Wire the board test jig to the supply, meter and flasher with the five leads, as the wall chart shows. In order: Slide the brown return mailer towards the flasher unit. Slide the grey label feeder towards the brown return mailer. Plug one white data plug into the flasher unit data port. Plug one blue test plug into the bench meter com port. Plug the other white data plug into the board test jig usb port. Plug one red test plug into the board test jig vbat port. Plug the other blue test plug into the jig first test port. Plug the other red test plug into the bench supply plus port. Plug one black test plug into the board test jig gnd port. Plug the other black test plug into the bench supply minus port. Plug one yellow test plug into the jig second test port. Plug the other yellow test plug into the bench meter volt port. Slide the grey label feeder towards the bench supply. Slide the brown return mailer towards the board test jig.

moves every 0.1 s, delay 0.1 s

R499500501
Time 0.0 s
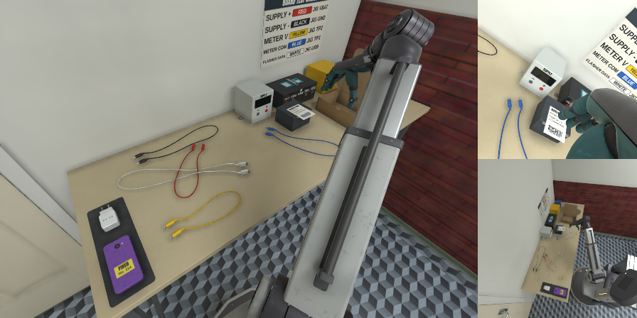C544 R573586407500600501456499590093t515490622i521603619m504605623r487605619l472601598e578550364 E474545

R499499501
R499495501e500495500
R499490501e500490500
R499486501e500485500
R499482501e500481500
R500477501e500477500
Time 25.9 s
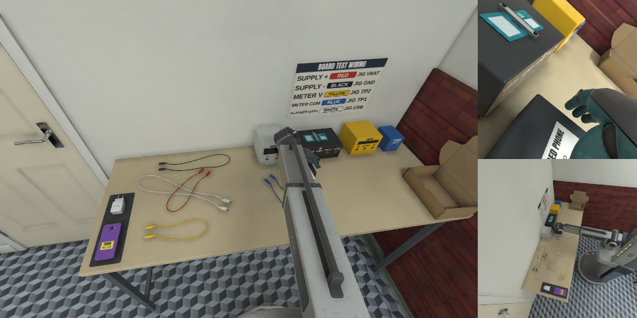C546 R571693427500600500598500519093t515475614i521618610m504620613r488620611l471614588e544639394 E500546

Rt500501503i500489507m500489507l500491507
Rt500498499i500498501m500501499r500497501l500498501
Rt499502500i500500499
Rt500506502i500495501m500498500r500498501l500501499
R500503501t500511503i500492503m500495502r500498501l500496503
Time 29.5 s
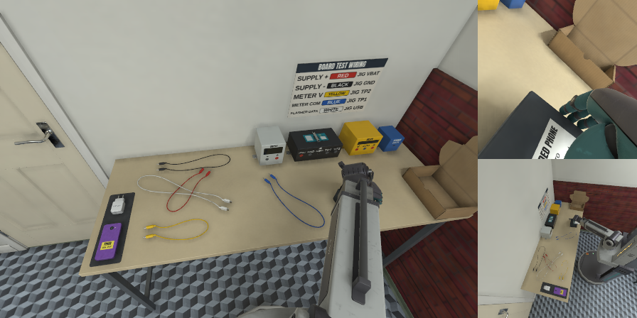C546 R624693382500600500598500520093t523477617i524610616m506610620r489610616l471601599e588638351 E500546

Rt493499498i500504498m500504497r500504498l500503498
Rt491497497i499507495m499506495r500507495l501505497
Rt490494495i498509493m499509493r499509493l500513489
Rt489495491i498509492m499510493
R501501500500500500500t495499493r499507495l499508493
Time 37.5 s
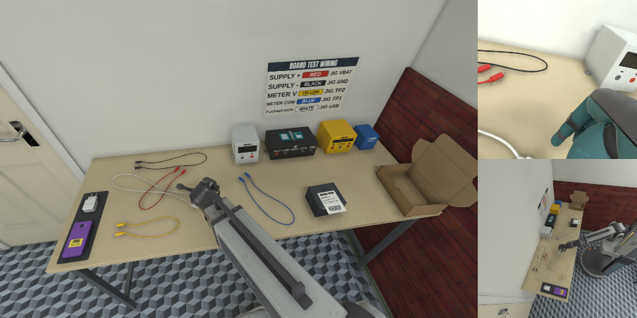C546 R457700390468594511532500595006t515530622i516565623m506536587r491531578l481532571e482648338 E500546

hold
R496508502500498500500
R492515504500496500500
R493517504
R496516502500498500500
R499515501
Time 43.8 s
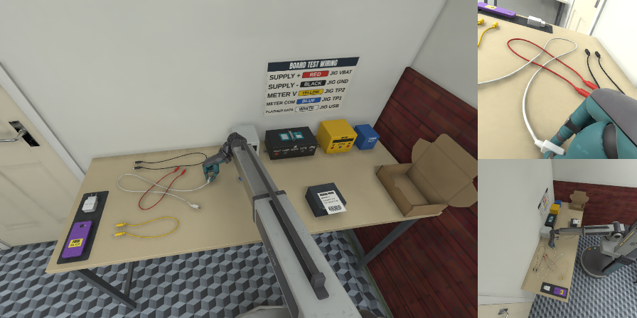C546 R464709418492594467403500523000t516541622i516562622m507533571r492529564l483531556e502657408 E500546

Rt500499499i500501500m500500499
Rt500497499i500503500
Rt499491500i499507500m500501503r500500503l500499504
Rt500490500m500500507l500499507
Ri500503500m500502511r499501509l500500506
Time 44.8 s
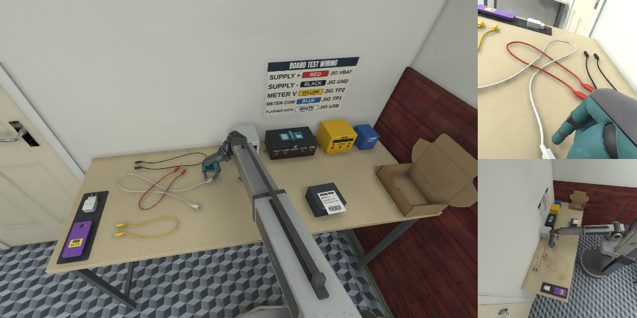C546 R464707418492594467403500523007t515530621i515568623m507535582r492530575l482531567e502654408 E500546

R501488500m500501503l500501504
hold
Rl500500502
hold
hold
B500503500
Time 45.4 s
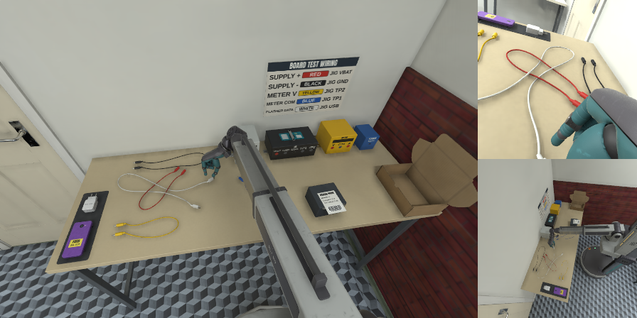C546 R464700418492594467403500523007t515530621i515566623m507536586r492531578l482532570e502649408 E500546

B499508500
B498514500
B497520500
B496525500
B496531500
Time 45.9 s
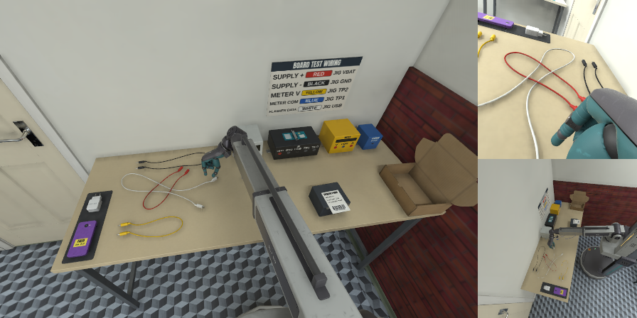C546 R465698420492594467403500524007t515530621i515566623m507536586r492531578l482532570e502647410 E500546

B495536499
B494541499
B494545500
B494549500
B493553499
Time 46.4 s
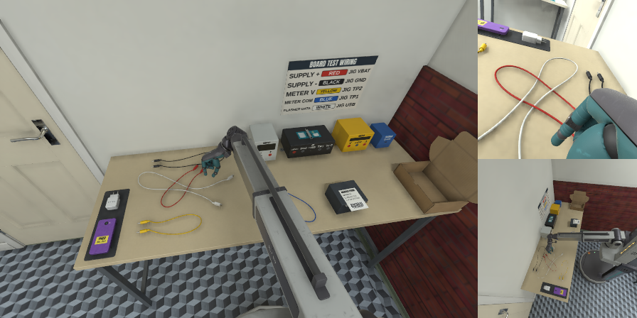C546 R465700419492594467403500523007t515530621i515566623m507536586r492531578l482532570e500649408 E500546

B492555499
B492557500
B492559500
B492561499
B492561499
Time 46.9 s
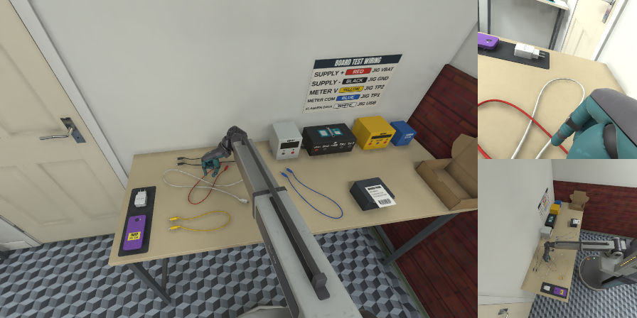C546 R465697418492594467403500523007t515530621i515566623m507536586r492531578l482532570e503646408 E500546

B492560500
B492560500
B492559499
B492556499
B492554500
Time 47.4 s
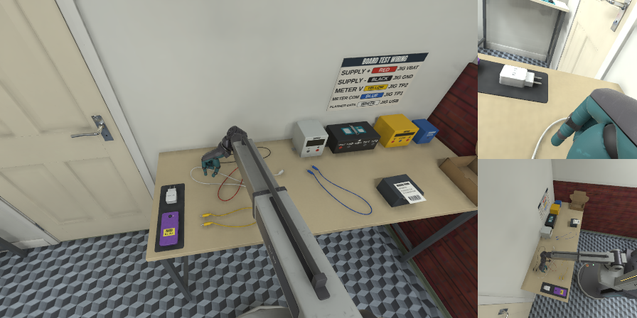C546 R464699420492594467403500524007t515530621i515566623m507536586r492531578l482532570e503648410 E500546

B493551500
B494548500
B494544500
B495539499
B495534499
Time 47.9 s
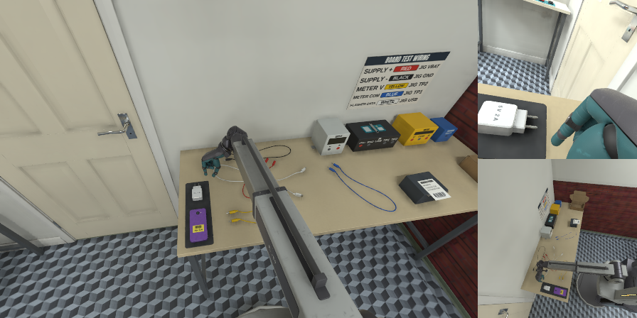C546 R468699417492594467403500522007t515530621i515566623m507536586r492531578l482532570e504648407 E500546

B496529500
B497524500
B498518500
B498512500
B499506500
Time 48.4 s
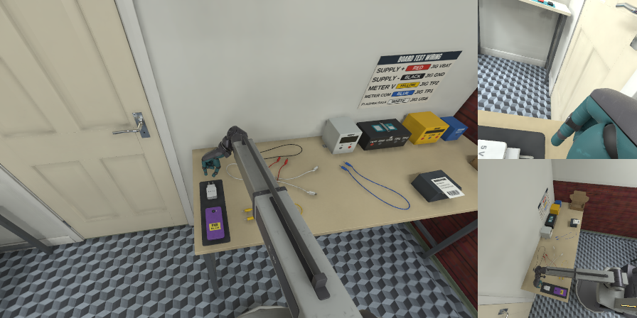C546 R464701418492594467403500523007t515530621i515566623m507536586r492531578l482532570e503649408 E500546

hold
hold
hold
hold
R505499501500504500500
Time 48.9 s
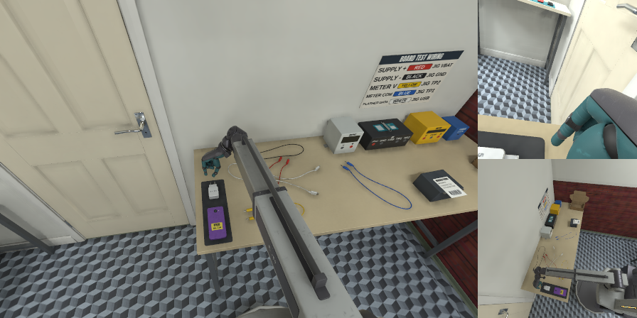C546 R466699416492594467403500522007t515530621i515566623m507536586r492531578l482532570e505648406 E500546

R511498501500508500500
R518498501500513500500
R524498502500518500500
R531497503500524500500
R536496503500529500500
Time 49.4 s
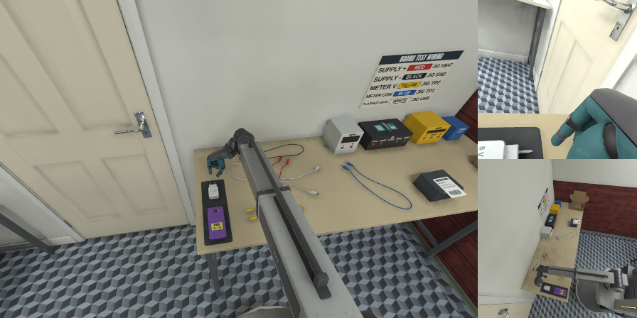C546 R473698417486594469409500541007t515530621i515566623m507536586r492531578l482532570e513647401 E500546

R540496503500532500500
R542496504500534500500
R542497504500534499500
R542498503500534499500
R541499503500534499500
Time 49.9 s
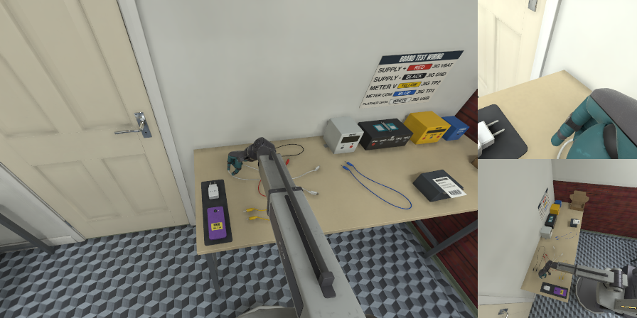C546 R493696420471594482448500586007t515530621i515566623m507536586r492531578l482532570e528645383 E500546

R541500503500534499500
R541500503501534499500
R541500503501535499500
R541500503500535499500
R541501504500534499500
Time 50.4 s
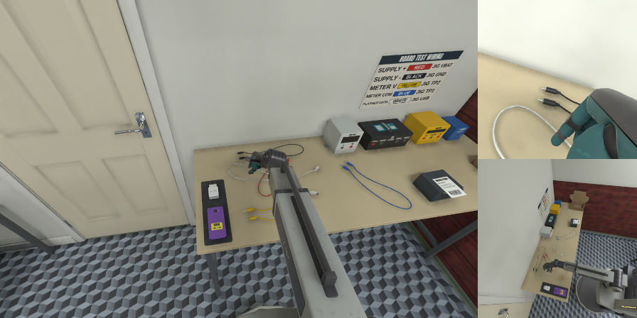C546 R512696421465594501503500600007t515530621i515566623m507536586r492531578l482532570e535644368 E500546

R541501504500535498500
R540500504500535498500
R540500504500535498500
R540500505500535499500
R540500505500535499500
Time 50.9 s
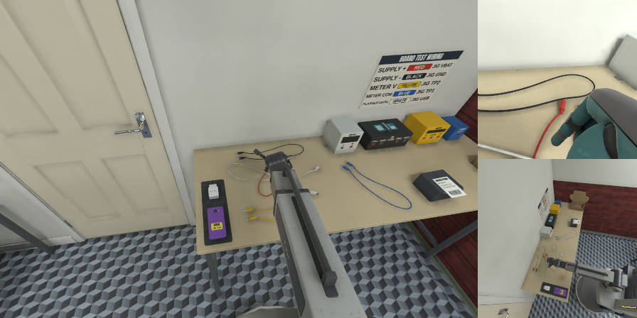C546 R534695424472594522563500578007t515530621i515566623m507536586r492531578l482532570e535644365 E500546

R539500505500535498500
R539501505499535498500
R539501505499535499500
R540501505500535499500
R539502505499534499500
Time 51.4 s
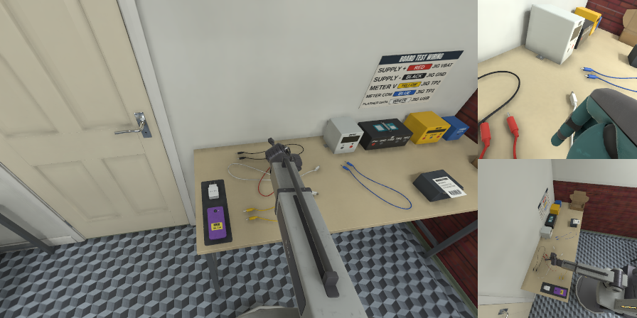C546 R558696426493594534598501518007t515530621i515566623m507536586r492531578l482532570e537644376 E500546

R539502506499534499500
R539503506499535499500
R537504506499533499500
R534503506499530499500
R529502505499526499500
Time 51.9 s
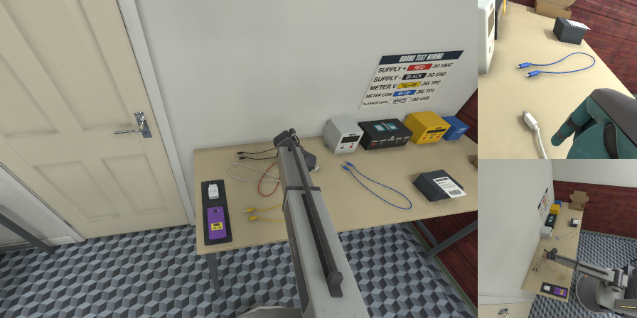C546 R580697429514594532590501457007t515530621i515566623m507536586r492531578l482532570e546646397 E500546

R523502504499521500500
R517502503499514500500
R510501503500509500500
R505500502
R502500500
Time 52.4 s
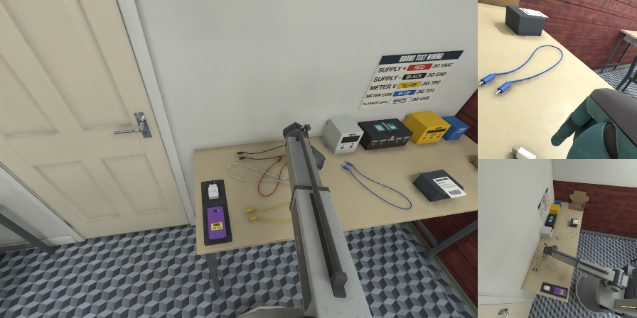C546 R593698431524594525571501429007t515530621i515566623m507536586r492531578l482532570e557647411 E500546

hold
hold
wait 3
R499500500
hold
hold
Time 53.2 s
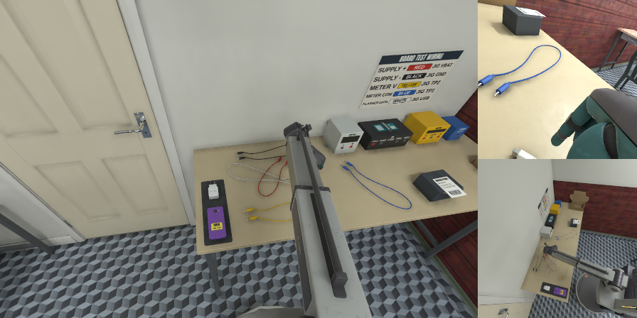C546 R593698431524594525570501429007t515530621i515566623m507536586r492531578l482532570e557647411 E500546

hold
R504505504499502500500
R508510507499503500500
R510513508500503500500
R509514507
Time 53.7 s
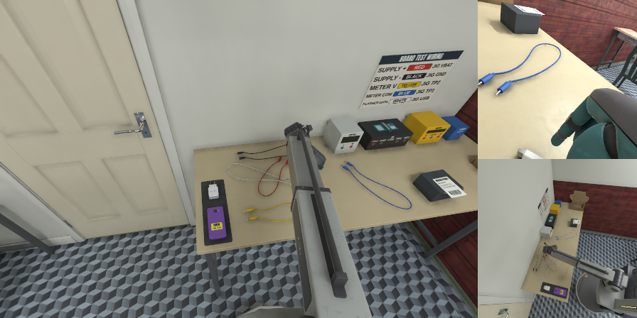C546 R594701432525594523567500426007t515530621i515566623m507536586r492531578l482532570e558649414 E500546

R506514505500502500500
R503513502
R502511501
R501509500
R500506500
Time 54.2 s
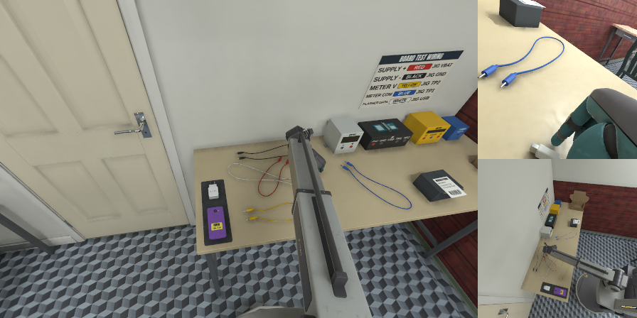C546 R597708434525594523566500425007t515530621i515566623m507536586r492531578l482532570e561656417 E500546

hold
hold
Rt499499501
hold
R501503500t498499501
R501504501
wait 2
R501504500502500497500t499500501
R500504499504500494500t499500500i500501500
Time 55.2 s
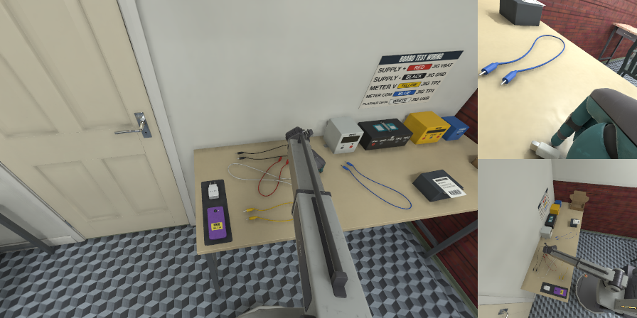C546 R596709434525594523566500425006t516531622i515566623m507536586r492531578l482532570e560657417 E500546

R500504499507500491500t500508498i501493499m500499499r500500498l500500499
R500503499509501489500t501518494i502482496m500498496r500499496l501499497
R500502499510501488500t502526488i504473491m500498496r500499496l502499496
R500501499510500488500t499493502i499505501m499501502r500500501l500500502
R499500498508500490500t499490503i497508501l500501502
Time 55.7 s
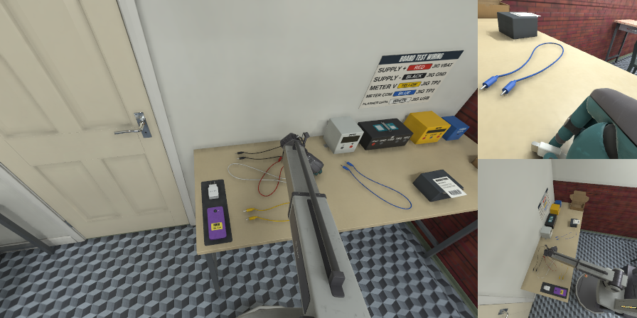C546 R597709434538586534566500425000t516539620i517558621m507535584r492531576l482532568e555661411 E500546

R499499499505500494500t500495502i494498499l500501503
R500500500502500497500t501509498i500485496m500499498r500500497l501500499
R501502500t502520493i503476492m501498496r500499496l501499496
Rt503525488i505474488m501498496r500499496l501499496
Rt503525488m501498496r500499496l501499496
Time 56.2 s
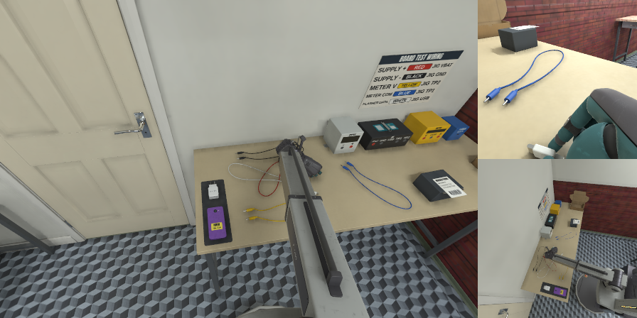C546 R596709433549577542565500424000t516536621i517555621m506536585r492531577l482532569e551665407 E500546

Rt503528487i505473487m500498496r500499496l501500496
Rm500499496r500499496l501500496
Rm500499496r500499496l501500496
Rt503528486m500499496r500499496l501500496
R501500501m500499496r500499496
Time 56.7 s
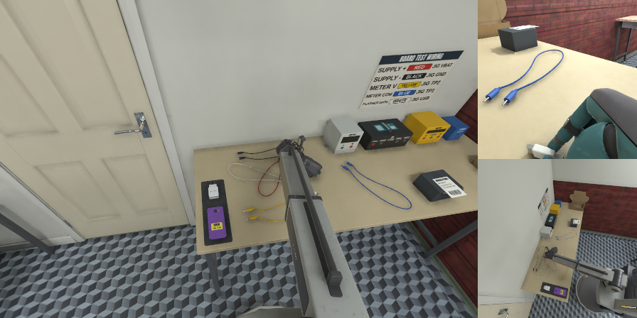C546 R596709433549577542565500424000t516537621i517554621m507533579r492529571l483531562e551665407 E500546

R500496500m500499496r500499496l500500498
R500492500
R500490500t505528486m500500497r500500497l500500499
R500490500
R500489500
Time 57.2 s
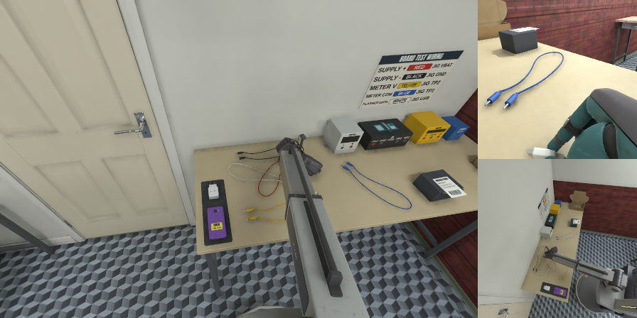C546 R597706434548577542566500425000t513537621i518554621m507532573r492528566l483531557e552663408 E500546

R500488500t507528486m500501498r500501498
R500483500t508530485i505473486
R500478500
R500478500
R500482500t511531484i505474486r499500498
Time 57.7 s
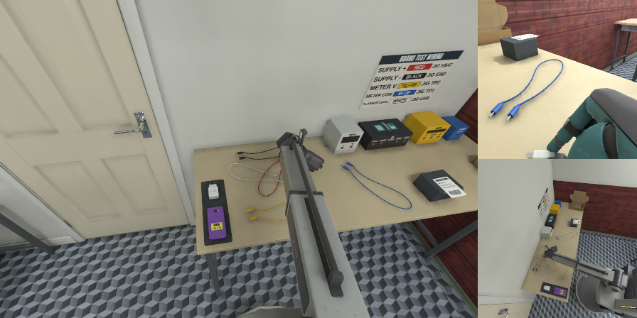C546 R597698434548577542566500425000t511537621i518553620m507533570r492529565l483531557e552655407 E500546

R501490500
R501497501
hold
Rt512531484i505474487
hold
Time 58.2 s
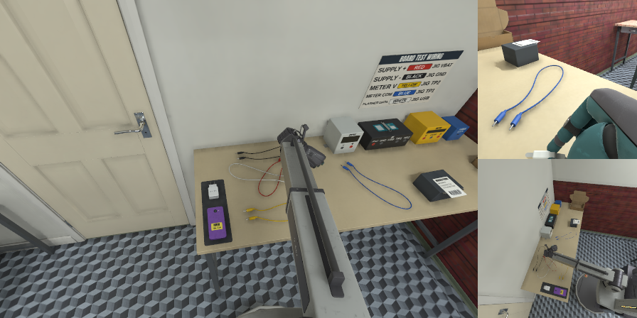C546 R596693433549577542565500424000t511537621i518553620m507533570r492528564l483531556e550651407 E500546

hold
Rt513532483i505474487 B501496500
B502489500
B504481500
B506473500
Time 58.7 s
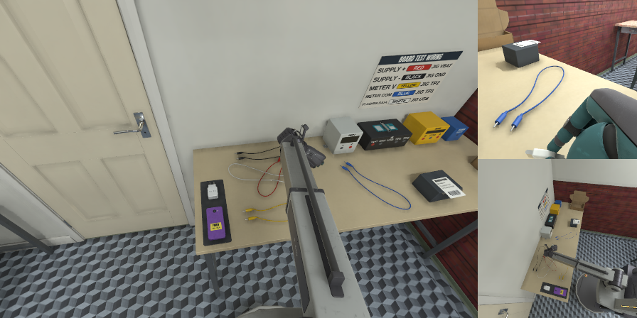C546 R596694435549577542566500425000t513536622i517553620m507533570r492528564l483531556e552652409 E500546

B507465500
B509458500
Ri505475488 B510452500
B511447500
B512442500
